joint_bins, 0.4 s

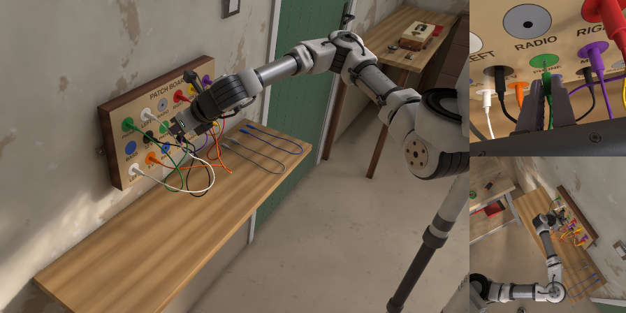R joints 52 100 -89 116 -125 79 -97, 830 14 1061, 69 -17 -71, -23 -97 0, 10. Torso joints 688. Base. Camera 417 737 1608, 26 -75 -61, -93 -36 5

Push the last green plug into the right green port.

126 128 127 121 128 125 124 0 128 128 128 128
